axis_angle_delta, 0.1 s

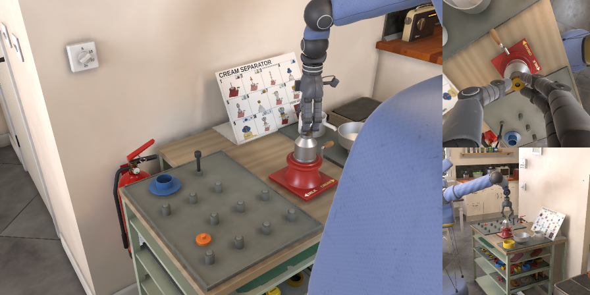R 706 -186 221, 0 0 -100, -94 35 0, 14, tips 0 -20 176, 15 16 178, -15 18 178. Base. Camera -289 521 849, 80 -33 -51, -39 -92 -3

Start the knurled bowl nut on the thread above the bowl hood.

position: 0.0 0.0 0.0; rotation: 0.00 0.00 -1.00 24.5; gripper: 0.0; thumb: 0.0 1.2 -0.5; index: 0.0 -0.8 -0.3; middle: 0.0 -1.3 -0.5
base: 0.0 0.0 0.0
